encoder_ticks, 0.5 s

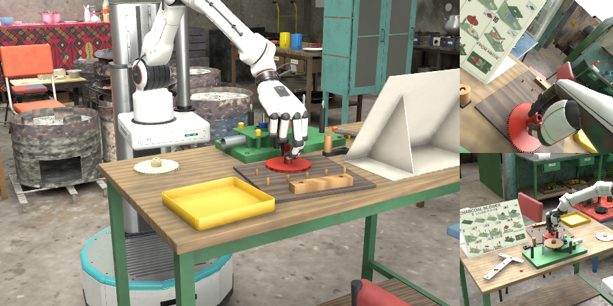R joints -18 29 91 -23 29 15, 739 217 28, -1 -1 -100, 99 14 -1, 11, tips 23 48 176, 35 80 178, 9 82 178, -15 61 79, -31 60 72. Torso joints 405. Base. Camera 1936 -417 440, -89 34 -29, 36 93 -1
1843,2374,3087,1789,2374,2214,11,23,48,176,35,80,178,9,82,178,-15,61,79,-31,60,72,405,0,0,2048

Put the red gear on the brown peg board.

1842,2379,3090,1783,2365,2225,0,26,72,168,31,67,173,8,72,173,-15,61,79,-31,60,72,405,0,0,2048
